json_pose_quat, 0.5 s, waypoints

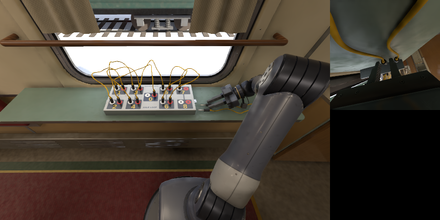R 489 -81 16, 0 82 -57, -100 0 -1, 26. Base. Head 0 50. Camera 18 153 521, 65 0 -76, 0 -100 0
{"arm": {"position": [0.489, -0.081, 0.016], "rotation": [0.328, -0.629, 0.625, 0.326], "gripper": 0.026}, "base": [0.000, 0.000, 0.000], "head": [0.000, 0.865]}

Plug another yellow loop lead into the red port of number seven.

{"arm": {"position": [0.489, -0.081, 0.014], "rotation": [0.328, -0.629, 0.624, 0.327], "gripper": 0.000}}
